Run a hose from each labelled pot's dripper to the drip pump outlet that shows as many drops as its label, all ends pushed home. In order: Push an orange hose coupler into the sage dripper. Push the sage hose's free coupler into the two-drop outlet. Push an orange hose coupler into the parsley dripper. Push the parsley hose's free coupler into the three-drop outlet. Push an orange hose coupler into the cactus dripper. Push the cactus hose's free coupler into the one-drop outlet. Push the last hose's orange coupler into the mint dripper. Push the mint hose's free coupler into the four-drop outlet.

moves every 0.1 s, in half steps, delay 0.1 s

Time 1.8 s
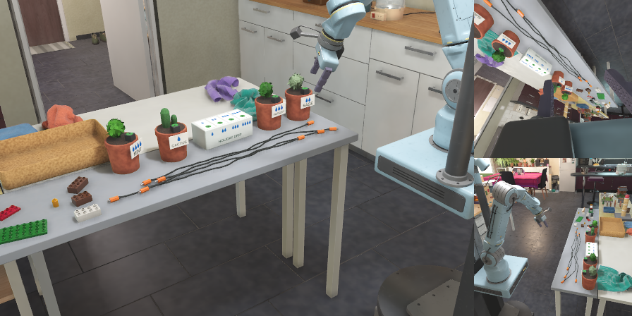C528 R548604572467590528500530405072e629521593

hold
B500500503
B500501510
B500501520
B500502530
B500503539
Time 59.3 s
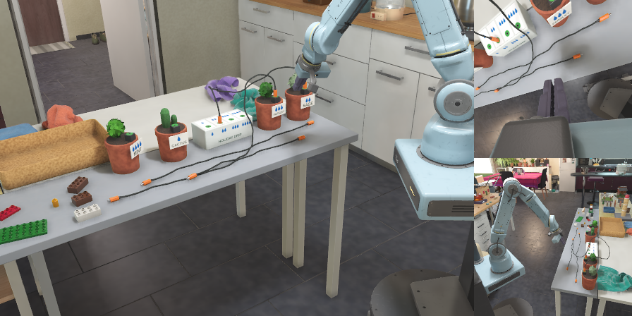C528 R540628610470587539592515537003e604522566

R454496475479520502500
R438500469475526502500
R429508463475526502500
R426516463475524502500e459532543
R424524462473524504500e456542556
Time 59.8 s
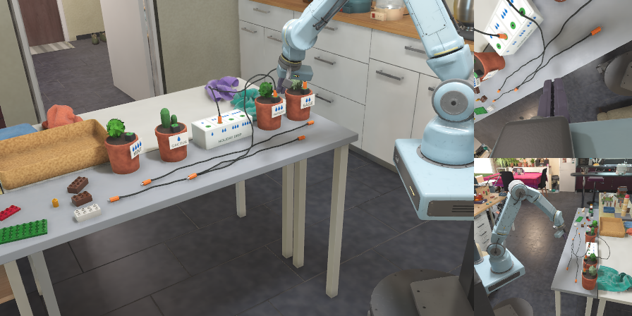C528 R525628602476593526597522513003e599525574

R425528464475526502500e453550559
R424532462475526502500e448556559
R424536462476524504500e447564558
R424540462476524504500e448572555
R424542462476524504500e446578551
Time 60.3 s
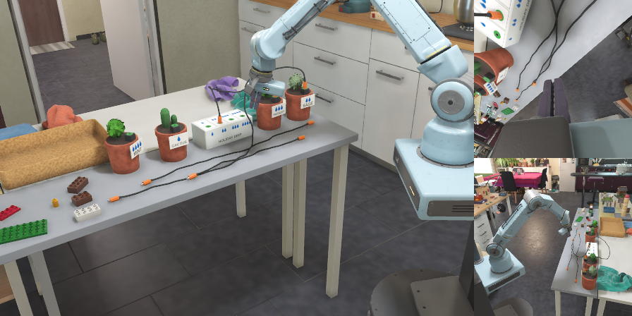C528 R504637591478597509596524484003e585540589

R424542462476524504500e448582548
R424542462475524502500e447590543
R428540465475524502500e450592534
R428540465476524504500e452590523
R430536465476524504500e456582510
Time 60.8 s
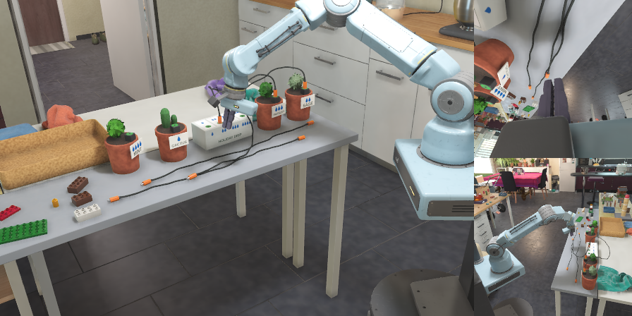C528 R484648581476597492588518457003e571564601

R434532467473524504500e459578504
R437532468473526504500e463582503
R442532472475526502520e468580500
R452532475476524504500e474568498
R459534479479522505500e483560500
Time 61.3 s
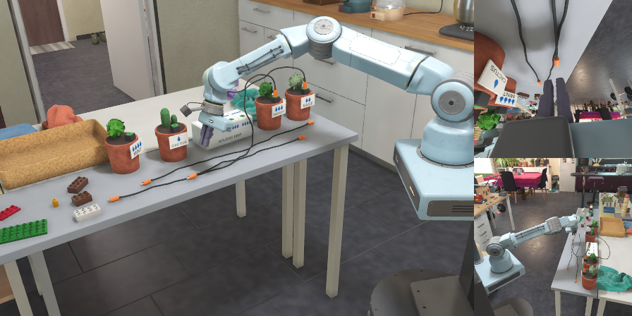C528 R466657572470592476574507434010e560586602

R471538486483518504500e485558503
R480540489489512502500
R489536495494504502500
R496528498
R500516500500500500500
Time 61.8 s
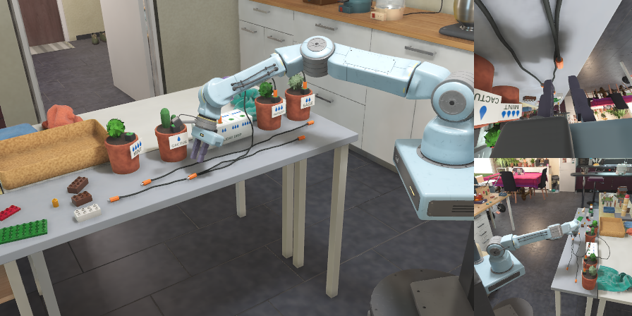C528 R460667569465588469566500425023e556600602

R500504500
hold
hold
R495512489500506500500
R491524480500510500500
R489532481500508500500
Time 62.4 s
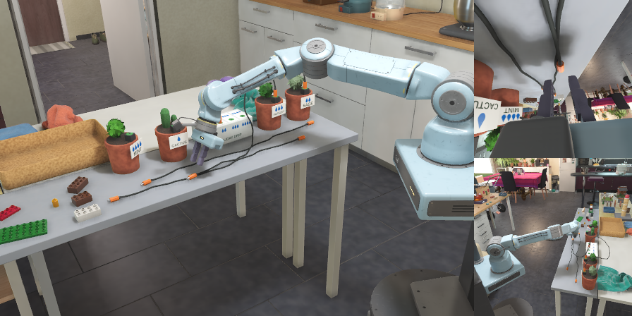C528 R460669569464588470565500424023e555602601

R490532490
R494528495
R497518495
R505510489
R510504483
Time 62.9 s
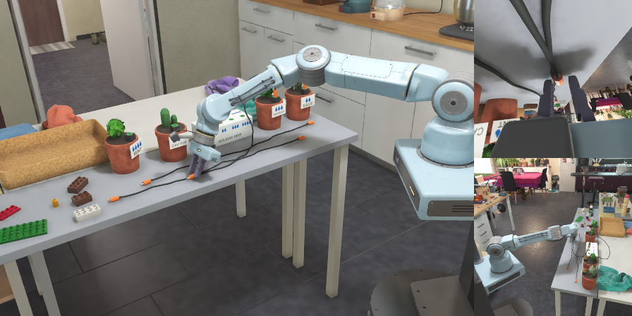C528 R458677565463588471562500421023e552606598

R513498484
R511500488
R505504494
R501508497
hold
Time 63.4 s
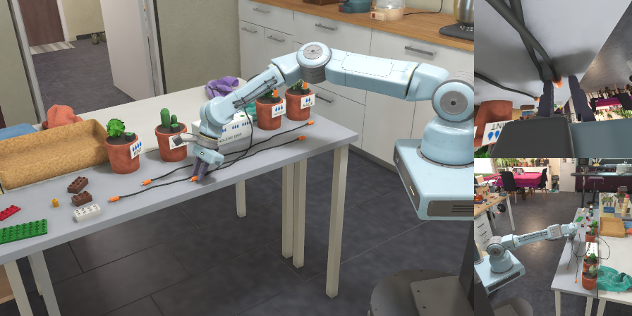C528 R460678562463588471562500421023e553604598

R500504500
R500502500500500500477
hold
hold
hold
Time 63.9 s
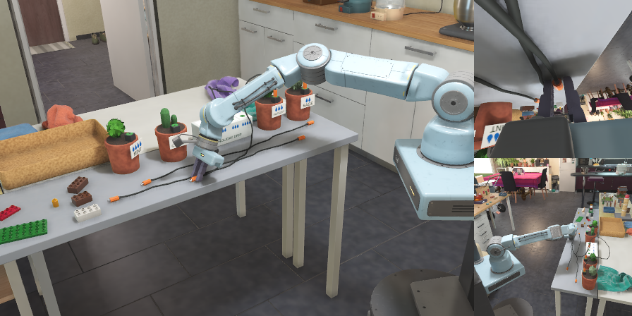C528 R460679562463588471562500421013e553605598

hold
hold
hold
hold
R501480502
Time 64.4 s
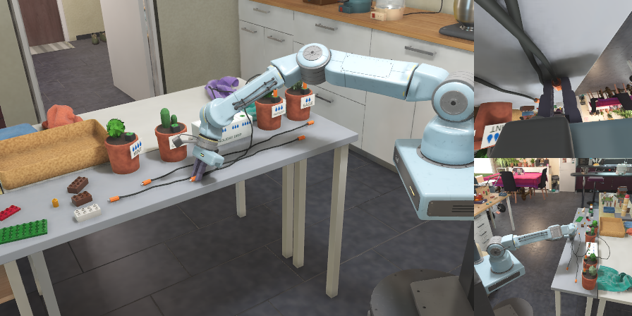C528 R460679562463588471562500421012e553605598

R501456502
R502430506
R502418513502500499500
R506404523508498497500
R509398528514496495500
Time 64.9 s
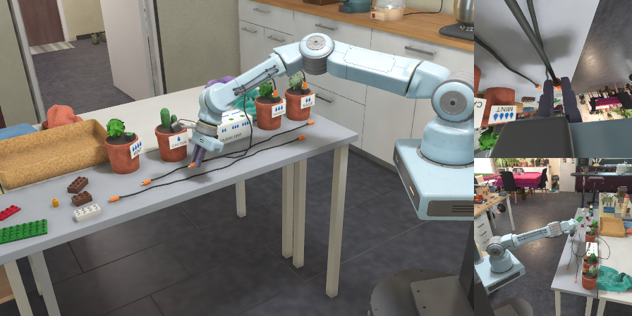C528 R461665563463589472562500421012e555596599

R509398535515496494500
R510402539515496494500
R510402544515496494500e515452494
R513400547518496495500e515462497
R514404553518494495500
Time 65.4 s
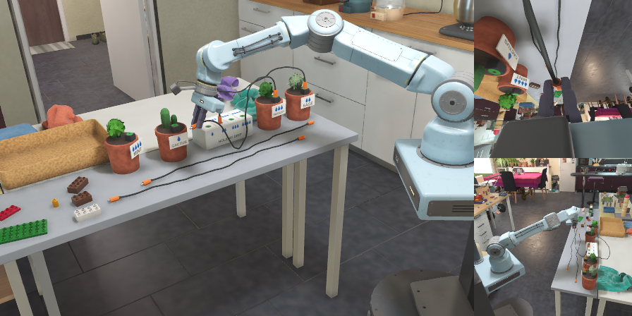C528 R463637573468593483565508425012e559579598

R515406555518492495500e512468492
R517406556520492494500e508474490
R519412560523492494500e507472488
R523414562523492494500
R525418562524490493500e505476487
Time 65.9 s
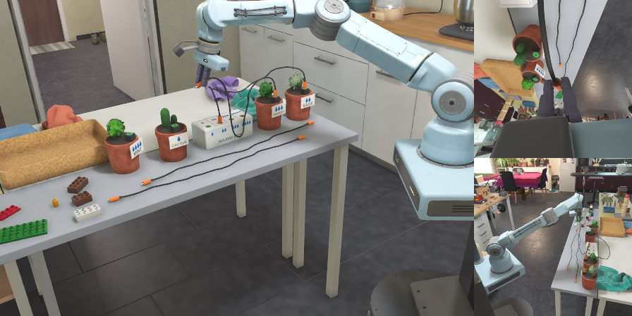C528 R468611589474596498571518432012e563571596

R527422569527486494500e505484494
R527430571527484494500
R527438571529482493500
R524446568529480493500
R521456566529478493500
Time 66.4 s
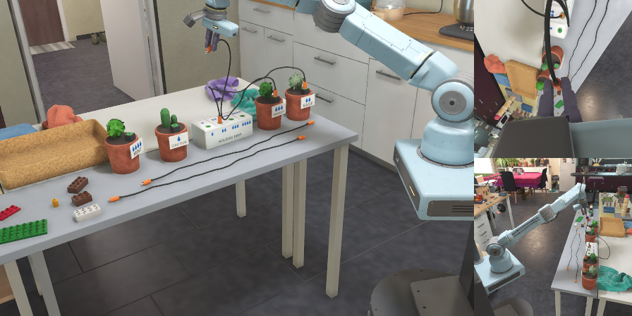C528 R475590607478596519581529449012e565565594

R518464565527476494500
R513472559527474494500
R511480555525474495500
R508490550524470493500
R505498547522468493500
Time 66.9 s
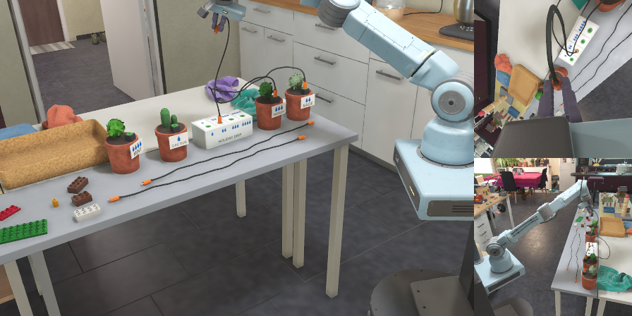C528 R480581624477590537592533477012e568562596

R502504542519468492500
R500510539516468492500
R499518530516468492500
R500524524515466490500
R501532519512464489500
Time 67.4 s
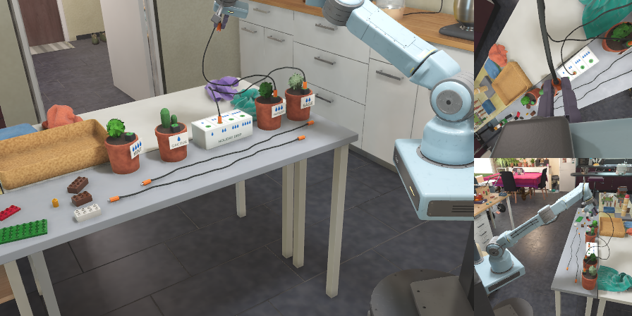C528 R480583635471585544596527512012e573563604

R502540513509464489500
R504544507507466488500
R506548501505466487500
R506554498503466486500
R507558496502466484500
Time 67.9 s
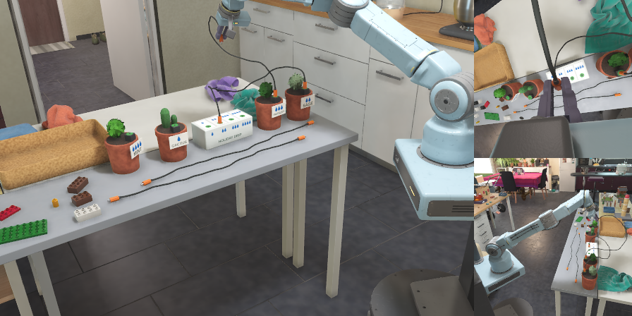C528 R481594638466585541588514545012e579567613

R509560492502466484500
R508564490502468484500
R508568490505474494500
R507568488512482504500e527526537
R509568489519492514500e532522536
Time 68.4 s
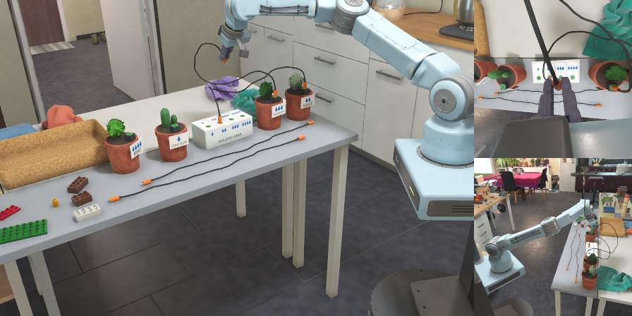C528 R483611636465588533571502570012e583575621

R505568487523498523500e531518532
R507570486526500528500e525520526
R508568487526500528500e517526522
R507564488524500525500e508536519
R505562489523500523500e500544517
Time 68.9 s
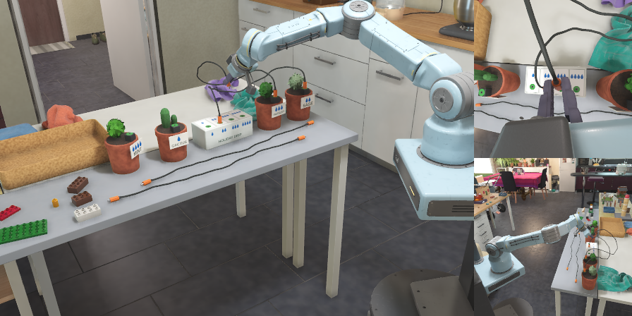C528 R485630633448570549569500573012e590581630

R503554491520500523500
R503544493516500520500
R502534496511500512500
R501526497506500505500
R499514498
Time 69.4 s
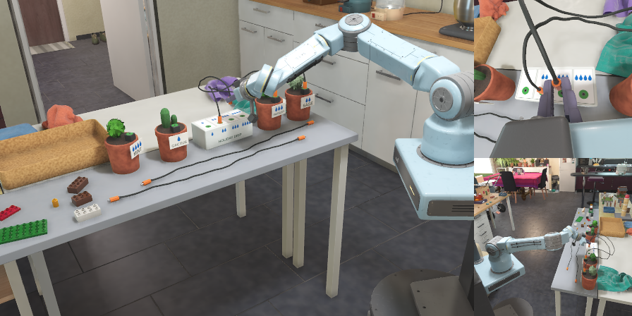C528 R486644631437550559568501573012e589591633

R500504500501500502500
hold
hold
hold
hold
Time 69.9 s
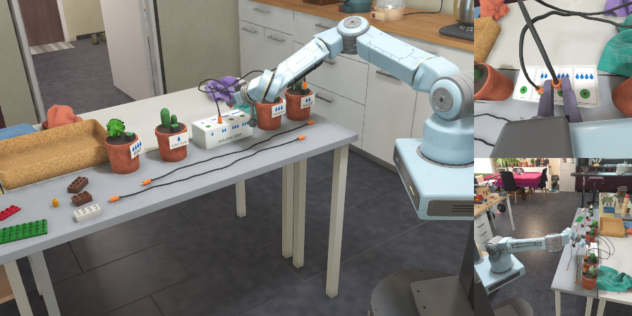C528 R486646631436548560568501573012e589593633

R501518502e497520502
R501538502e496534505
R501544502e496536505
R500536500
R500528500
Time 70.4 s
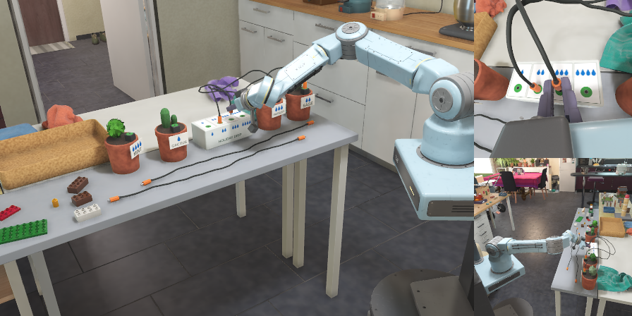C528 R486652631436549560568501573012e588598634

R500518500
R502516499
R500522500
R500526500499500498500
R500532500
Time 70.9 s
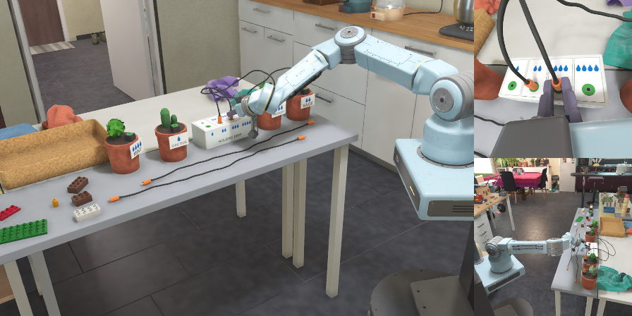C528 R487656631436547560568500573012e587601634

R500536500
R498540501e496526501
R500534500
hold
hold
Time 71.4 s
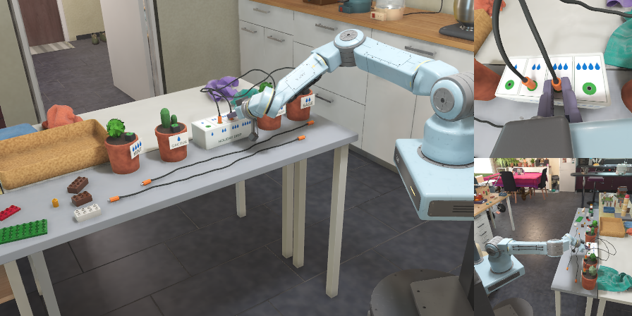C528 R487657631435545561568500573012e587604634

hold
hold
R500532500
R500526500496500498500
R500516500499500498500
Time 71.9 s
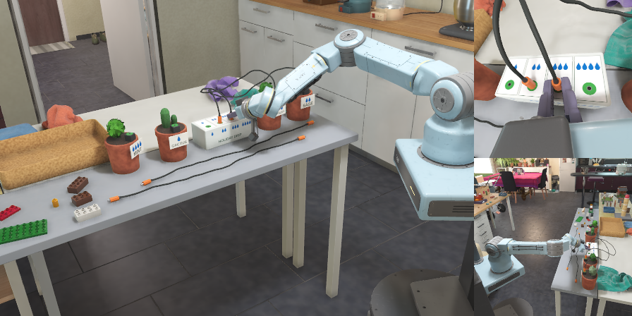C528 R487657631435545561568500573012e587604634

R500510500499500498500
R500502500
hold
R500502500499500498510
R500502500500500500500
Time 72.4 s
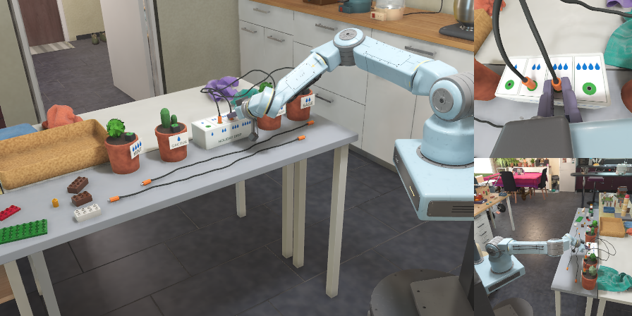C528 R487657631435545561568499573012e587603634

hold
R501500502
hold
R504494495
R508490487e504496502
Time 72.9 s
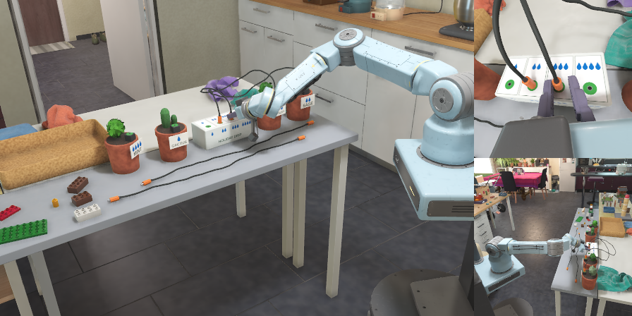C528 R486658631435545561568499573022e587603634

R516482477e503492501
R520482472497502499500e506486501
R516484470487506502500
R509490470476512504500
R500496468472516505500
